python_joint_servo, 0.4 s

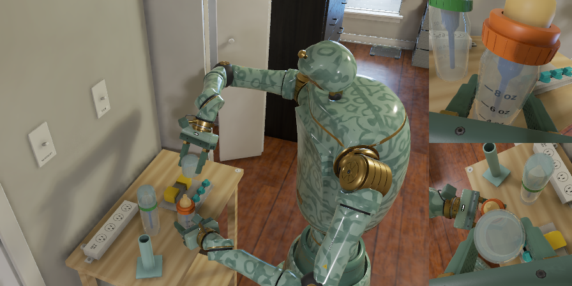R joints 100 31 -81 110 -128 83 8, 519 -15 245, 37 42 -83, 76 -65 1, 56. L joints 38 33 -50 94 -92 28 -62, 548 37 56, 46 -85 -25, -88 -47 0, 56. Torso joints 285. Base. Camera 534 994 1066, -8 -80 -59, -99 11 -3
right.servo_j([1.748, 0.536, -1.407, 1.920, -2.231, 1.448, 0.135])
right.gripper.move(0.056)
left.servo_j([0.665, 0.579, -0.867, 1.640, -1.608, 0.483, -1.083])
left.gripper.move(0.056)
torso.move(0.285)
base.move(0.000, 0.000, 0.000)

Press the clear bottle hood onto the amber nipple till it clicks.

right.servo_j([1.681, 0.330, -1.461, 1.701, -2.329, 1.374, 0.188])
right.gripper.move(0.055)
left.servo_j([0.664, 0.578, -0.867, 1.639, -1.607, 0.483, -1.087])
left.gripper.move(0.052)
